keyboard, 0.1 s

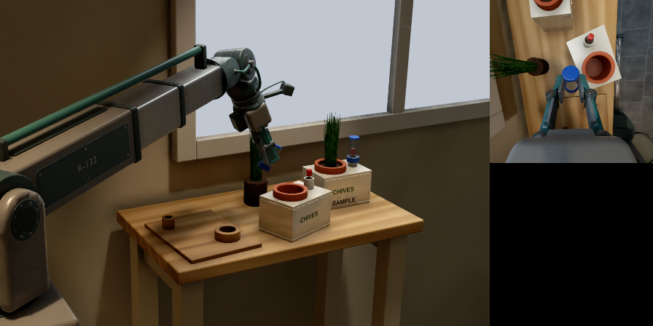R 61 558 1709, 34 91 23, 45 6 -89, 24. Camera 723, 1 32 95, 100 -2 0

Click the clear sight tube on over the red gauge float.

> d18 r4 i2 l6 x9
